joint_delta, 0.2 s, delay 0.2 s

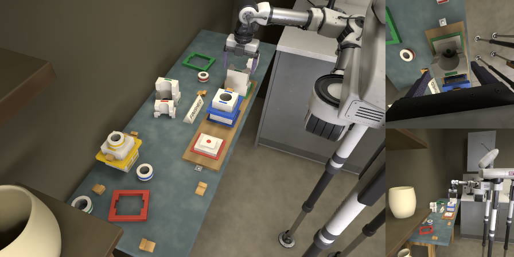R joints 99 102 -77 117 -73 95 110, 570 -256 140, 1 1 -100, -100 -1 -1, 98. Torso joints 671. Base. Camera 356 678 830, 27 -61 -74, -92 -40 0

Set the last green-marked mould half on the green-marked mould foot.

R361548496399532514528500 B500500500
